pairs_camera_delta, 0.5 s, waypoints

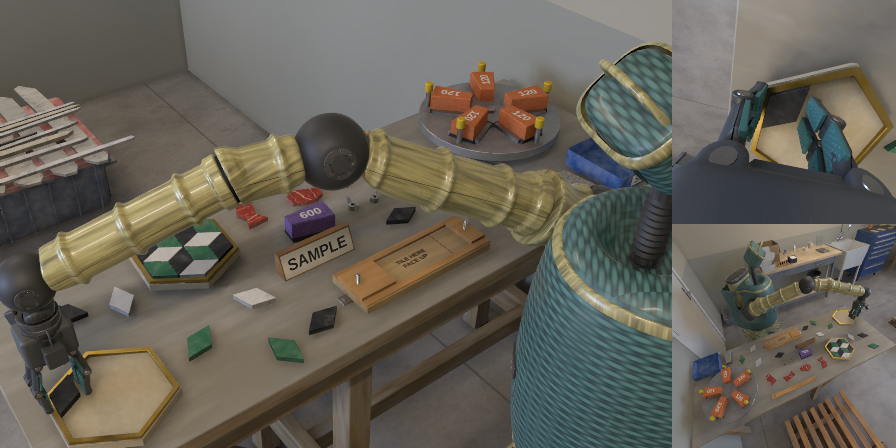R -445 266 1276, 1 79 61, 80 -37 47, 52. Base. Camera 1039, 0 -79 -62

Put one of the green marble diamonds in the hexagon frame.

position x=+50 y=-56 z=+2 rotation rx=+0.0 ry=+4.0 rz=+3.2 grip=+13 | base forward=+0 left=+0 turn_left=+0.0
